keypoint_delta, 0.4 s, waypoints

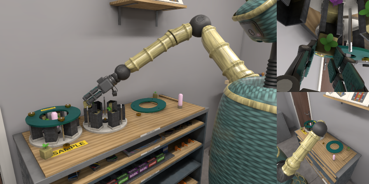R -268 323 983, -79 58 -20, 16 -12 -98, 35. Base. Camera 1362, 0 28 96, 100 0 0

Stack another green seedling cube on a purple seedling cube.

R516526489484470508483483516 B500500500
